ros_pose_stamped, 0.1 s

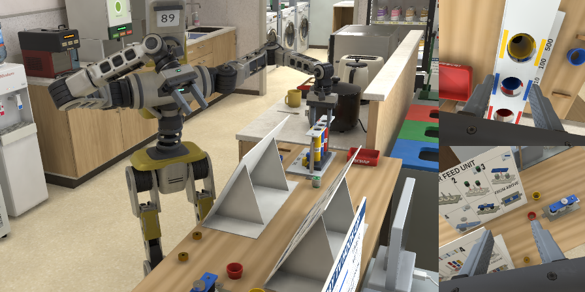R 516 -68 428, 62 31 -72, 44 -90 0, 53. L 203 563 180, 0 0 -100, -77 -64 0, 49. Base. Camera 1678 -483 804, -86 36 -37, 40 92 -4
right_pose: {position: {x: 0.5162, y: -0.0676, z: 0.4280}, orientation: {x: -0.903, y: -0.211, z: -0.364, w: 0.086}}
right_gripper: {position: 0.0528}
left_pose: {position: {x: 0.2033, y: 0.5635, z: 0.1798}, orientation: {x: 0.906, y: -0.423, z: 0.000, w: 0.002}}
left_gripper: {position: 0.0489}
base: {forward: 0.0000, left: 0.0000, turn_left: 0.000}

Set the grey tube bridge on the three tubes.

right_pose: {position: {x: 0.5163, y: -0.0680, z: 0.4278}, orientation: {x: -0.903, y: -0.211, z: -0.364, w: 0.086}}
left_pose: {position: {x: 0.2033, y: 0.5636, z: 0.1757}, orientation: {x: 0.906, y: -0.423, z: 0.000, w: 0.001}}
left_gripper: {position: 0.0389}
base: {forward: -0.0001, left: -0.0001, turn_left: 0.000}
